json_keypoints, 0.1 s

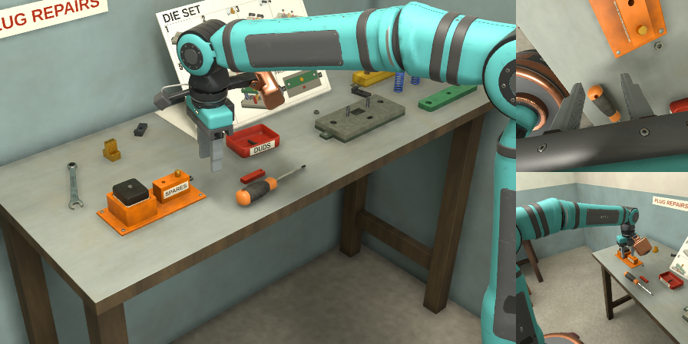R 627 253 108, 1 1 -100, 99 -10 1, 46. Base. Camera -375 789 801, 71 -46 -54, -54 -84 0
{"arm": {"points": [625.8, 252.0, 227.8, 593.9, 256.1, 107.6, 659.1, 249.4, 107.9]}, "base": [0.0, 0.0, 0.000]}

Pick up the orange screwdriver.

{"arm": {"points": [609.3, 206.3, 206.9, 576.9, 203.6, 86.8, 642.1, 209.7, 87.0]}, "base": [0.0, 0.1, 0.000]}
